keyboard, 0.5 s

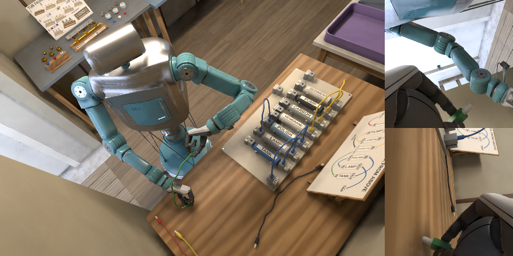R -243 1113 181, 18 75 -64, 96 -26 -3, 4, tips 15 34 125, 15 61 126, 6 43 74. L -172 837 335, -38 53 -75, 89 0 -45, 3, tips 16 -33 124, 16 -58 125, 6 -45 63. Base. Camera 1147, -18 87 47, 98 20 0

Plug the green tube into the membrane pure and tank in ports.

R> a11 r19 w1 q3 j1 x4 thumb 1 12 -5 index 2 -12 -4 middle 0 0 -4 L> a3 f20 s14 q5 x3
